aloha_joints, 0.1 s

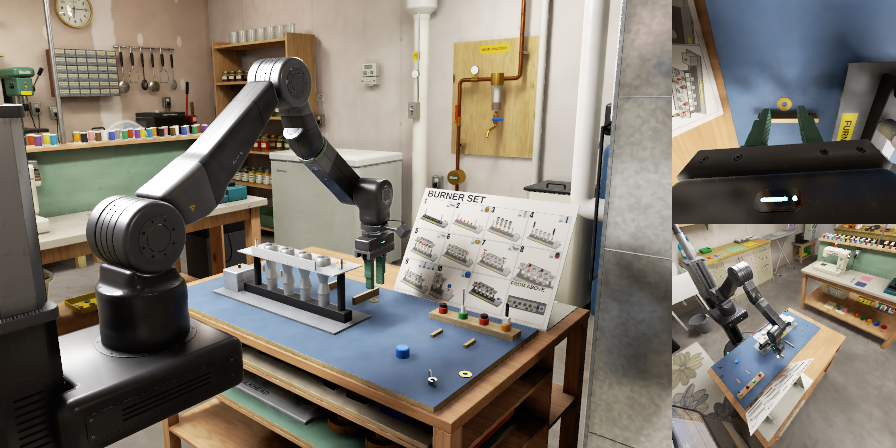R joints -6 63 65 0 52 91, 679 3 64, 0 0 -100, -100 -10 0, 35. Torso joints 479. Base. Camera -365 -853 524, 71 67 -22, 68 -73 -2
[-0.111, 1.099, 1.135, -0.002, 0.905, 1.586, 0.32, 0.479, 0.000, 0.000, 0.000]

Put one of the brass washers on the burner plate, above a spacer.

[-0.114, 1.127, 1.133, -0.002, 0.880, 1.634, 0.32, 0.479, 0.000, 0.000, 0.000]
